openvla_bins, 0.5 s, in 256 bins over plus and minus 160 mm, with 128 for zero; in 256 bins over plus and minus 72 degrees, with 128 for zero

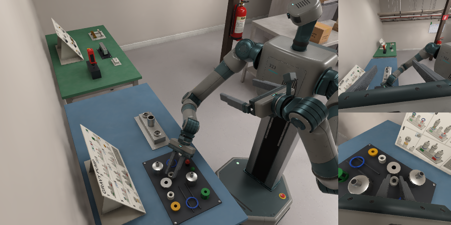R 9 304 1245, -38 92 10, -81 -38 45, 30. L 242 -78 852, -43 -32 85, 88 -38 30, 128. Base. Camera 1076, -1 -76 -65

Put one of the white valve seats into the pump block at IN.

120 78 117 128 128 128 41 128 128 128 128 128 128 255 128 128 128
